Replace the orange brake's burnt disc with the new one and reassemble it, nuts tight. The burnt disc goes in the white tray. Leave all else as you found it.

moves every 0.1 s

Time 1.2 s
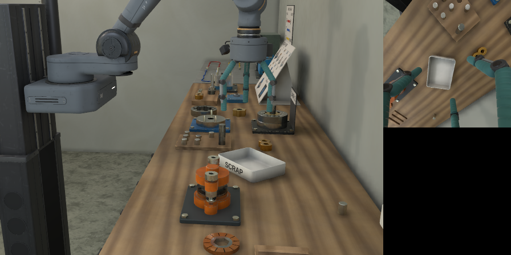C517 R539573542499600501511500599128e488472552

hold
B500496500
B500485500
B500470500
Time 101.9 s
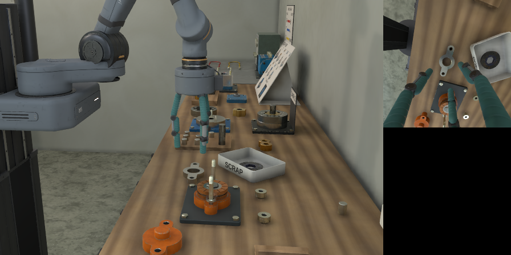C517 R502592514500600500559500580079e473467524

R497523510
R499513503
hold
hold
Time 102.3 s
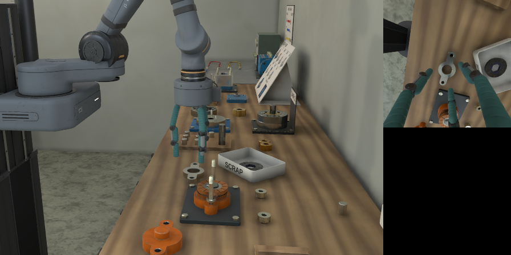C517 R501598517500600500559500580079e478470525

hold
R500500500
R500505500500499500500
R500514500
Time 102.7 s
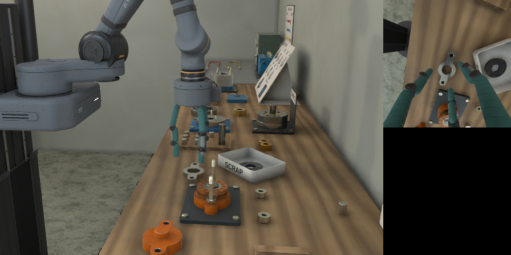C517 R501599517500600500559500581079e478471524

R501520499500499500500
R501522499
R500520500500500500500
R500515500
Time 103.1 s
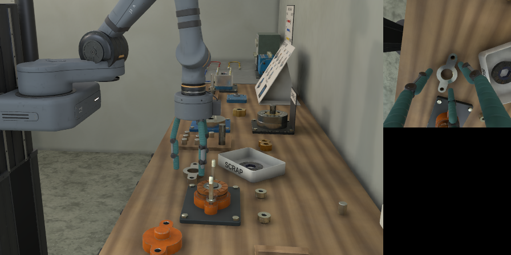C517 R501608517500600500558500581079e486477522

R500509500
R500504500
Re498502502
hold
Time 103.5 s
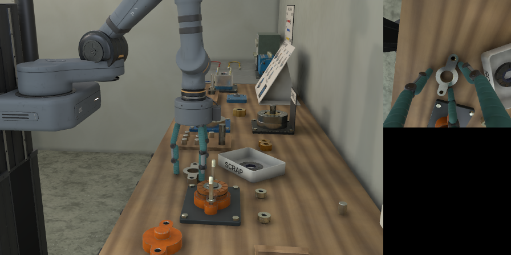C517 R501611517500600500558500581079e488479521

R500500500500500500460
R500500500500500500460
R500500500500500500460
R500500500500500500460
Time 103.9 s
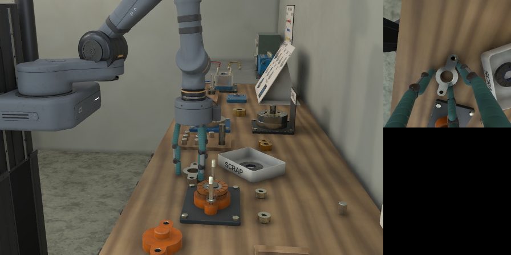C517 R501611517500600500558500581065e487479522

R500500500500500500460
R500500500500500500490
R500500500500500500490
R500500500500500500490
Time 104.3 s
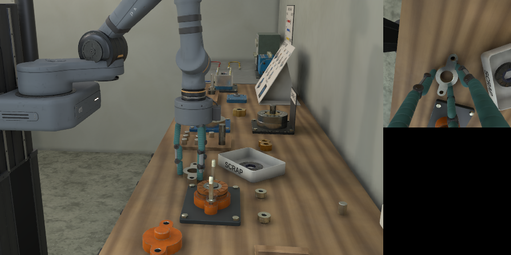C517 R501611517500600500558500581059e487479522

hold
hold
hold
hold
R500487500
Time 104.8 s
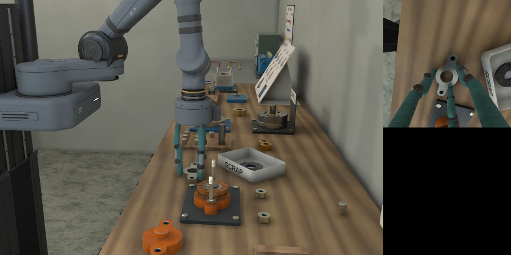C517 R501611517500600500558500581059e487479522

R500474498
R501461492
R503453485
R506454474
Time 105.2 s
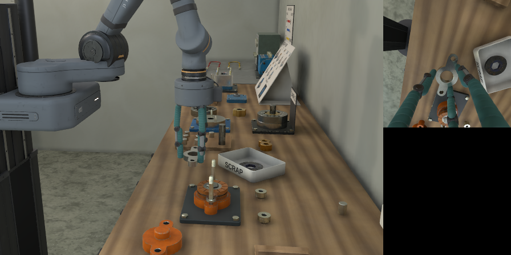C517 R502595514500600500558500581059e475469523

R508461464
R511470456
R512478450
R512488447
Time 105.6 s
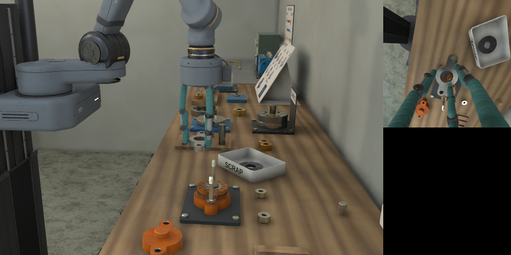C517 R506581495500600501558500581059e469465515

R512495447
R511501452
R510507459
R506512475
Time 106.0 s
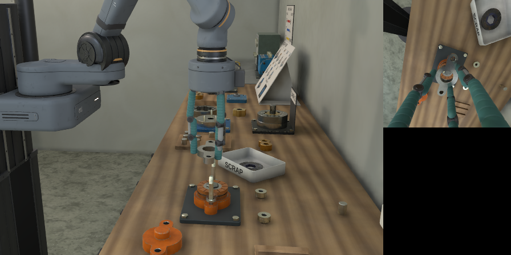C517 R511582474499600501558499581059e474470500

R503514489
R501508497
R500502500
hold
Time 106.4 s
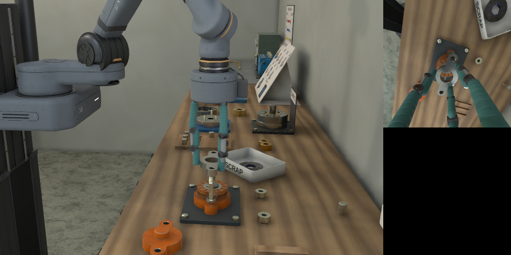C517 R512586471500600500558500581059e476472497

hold
R500501500500501500500
R500504501
R500509501500501501500
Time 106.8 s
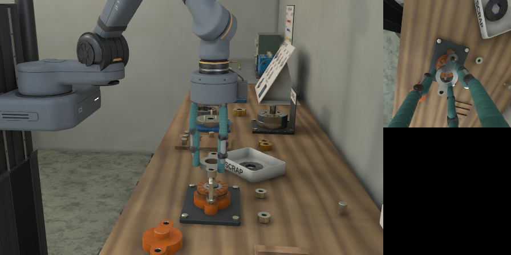C517 R512587471500600500559500581059e477472497

R500513501
R500518500
R500520500
R500517500
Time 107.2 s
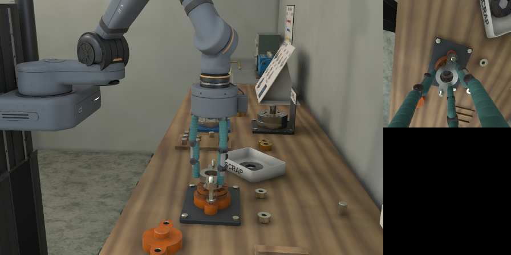C517 R512595471499600501559500580059e481476494

R500512500
R499505500
hold
hold
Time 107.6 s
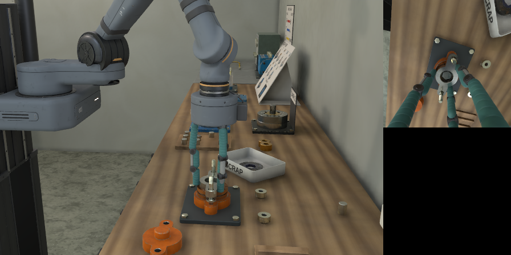C517 R511598472499600500560500580058e482478493

R500500500500500500515
hold
hold
hold
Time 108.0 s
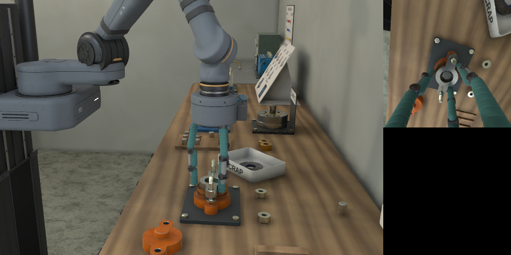C517 R511598472499600500560500580072e482478493

hold
hold
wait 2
R500487500
R500474500
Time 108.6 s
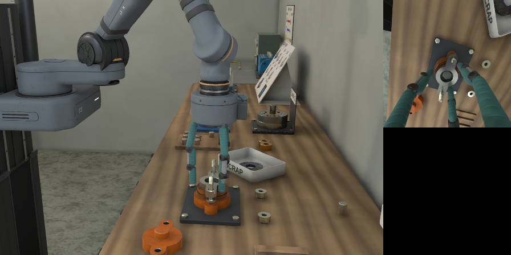C517 R512596471499600500560500580074e481477494

R499470499
R497473497500500500495
R492481487
R484488474500500500488
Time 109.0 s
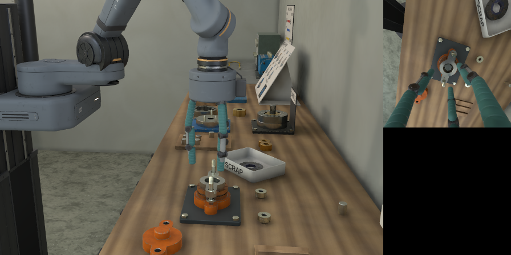C517 R510584469500600500559501581068e475471496

R476494461
R471499453500500500488
R470504451
R470507451500500500489
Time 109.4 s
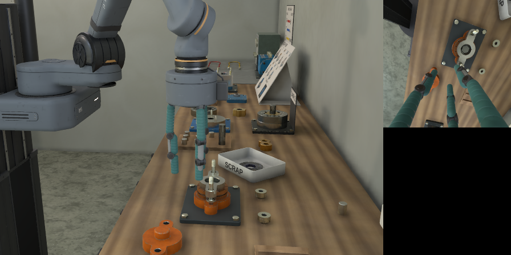C517 R498584450500600500559500581053e468471484

R471512453
R474516457500499500494
R481519469
R489520482499500500500
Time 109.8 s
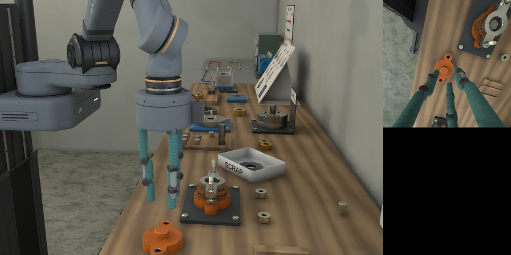C517 R487590432500600501559499581044e464476468

R496512493
hold
hold
R500500500
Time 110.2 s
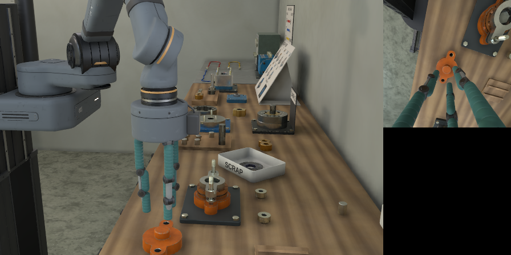C517 R486593430500600500559500581043e464478466

hold
R500505500
R500513501
R500520501
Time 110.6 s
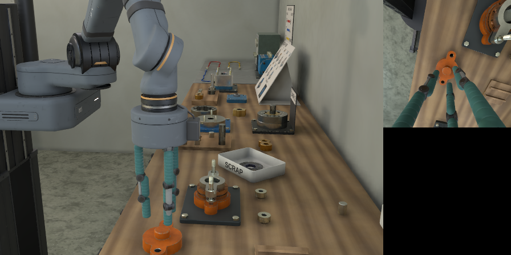C517 R486597430500600500559500581043e465479465

R500523500
R500520500
R500515500
R500509500500500500500
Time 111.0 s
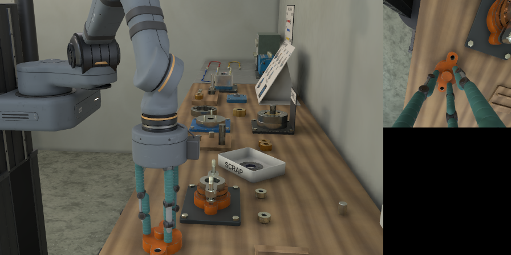C517 R485605430500600500559500581043e467484461

hold
hold
R500500500500500500460
R500500500500500500460
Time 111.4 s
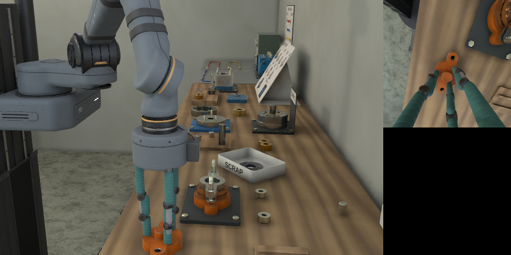C517 R486606430500600500559500581040e468485461

R500500500500500500460
R500500500500500500463
hold
hold
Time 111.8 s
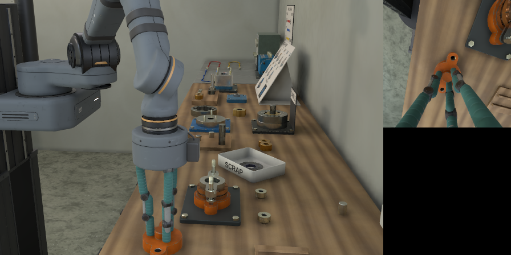C517 R485606430500600500559500581029e468485461

hold
hold
hold
hold
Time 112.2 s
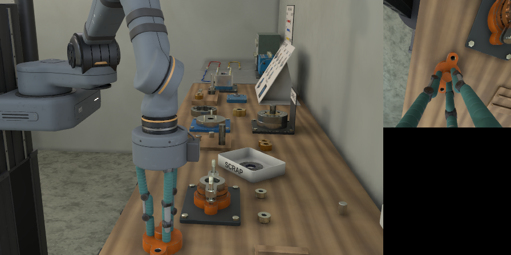C517 R485606430500600500559500581029e468485461

R501487500
R502474502
R504459508
R508450516
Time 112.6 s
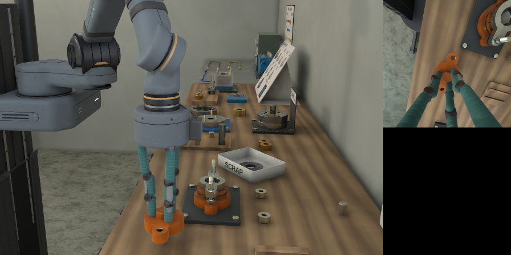C517 R487593432500600500559500581029e466479466

R515452525
R521459534
R525469540
R528477544
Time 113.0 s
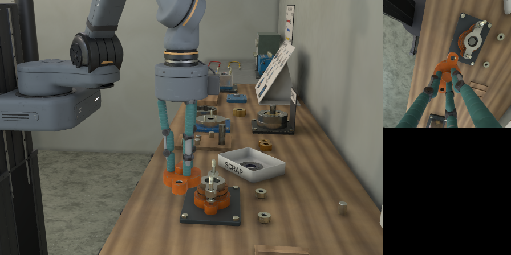C517 R496578448500600500559500581029e465470482

R529485547
R528491547
R526498543
R522505536
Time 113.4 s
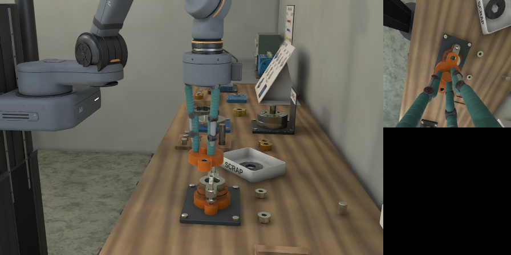C517 R509576467499600500559500581029e470468496

R514510522
R506512510
R501507503
R499501500
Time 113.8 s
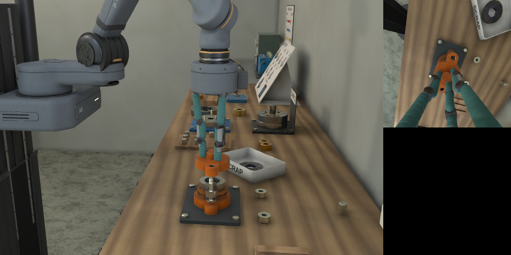C517 R511581472500600500559500581029e474470498

hold
hold
R499499501499500499500
R499501501498501499500
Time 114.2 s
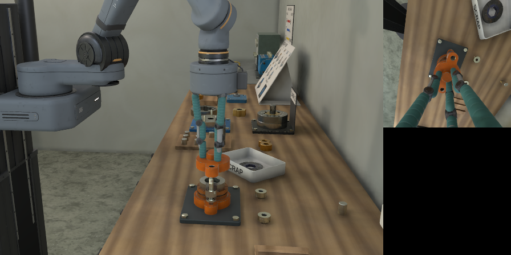C517 R511582472501600499559500581029e474470498

R499503502
R500506501499500500500
R500511500
R499513500
